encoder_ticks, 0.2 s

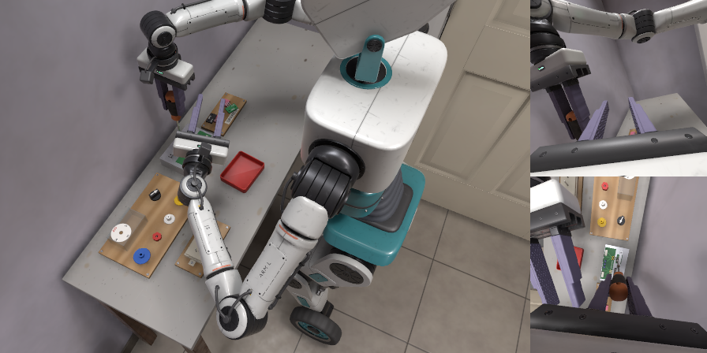R joints 97 -10 -86 50 91 -95 -32, 526 83 988, 5 1 -100, 100 4 5, 33. L joints 9 49 -26 122 -55 28 -84, 430 46 1019, 37 -93 5, -91 -37 -20, 46. Torso joints 347. Base. Camera -59 656 1887, 25 -47 -85, -88 -47 -1
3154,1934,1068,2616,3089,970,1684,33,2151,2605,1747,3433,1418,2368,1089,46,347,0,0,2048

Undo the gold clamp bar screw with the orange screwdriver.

3155,1936,1072,2616,3090,968,1728,0,2151,2605,1747,3433,1418,2368,1089,46,347,0,0,2048
